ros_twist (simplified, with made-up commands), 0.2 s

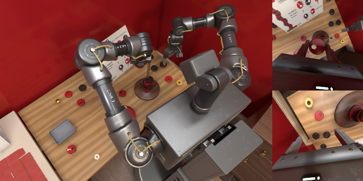R 505 -329 187, 0 0 -100, 0 100 0, 110. L 489 -53 360, 35 -21 -91, -52 -86 0, 54. Base. Camera -70 351 1210, 42 -29 -86, -57 -82 -1

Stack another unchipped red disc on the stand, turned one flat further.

right_twist: {linear: {x: 0.000, y: 0.000, z: 0.000}, angular: {x: 0.00, y: 0.00, z: 0.00}}
right_gripper: {position: 0.110}
left_twist: {linear: {x: 0.016, y: -0.219, z: 0.011}, angular: {x: 0.00, y: 0.01, z: 0.76}}
left_gripper: {position: 0.045}
cmd_vel: {linear: {x: 0.000, y: 0.000}, angular: {z: 0.00}}
